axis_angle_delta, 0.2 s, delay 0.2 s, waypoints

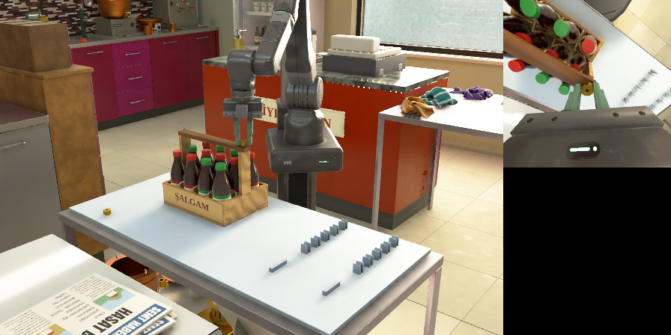R 472 -230 253, 0 0 -100, 14 99 0, 23. Base. Camera 1999 -256 724, -94 3 -34, 4 100 -2

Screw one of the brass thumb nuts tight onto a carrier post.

position: 0.0 0.0 0.1; rotation: 0.01 -0.01 1.00 31.8; gripper: 3.3
base: -0.1 0.0 0.0
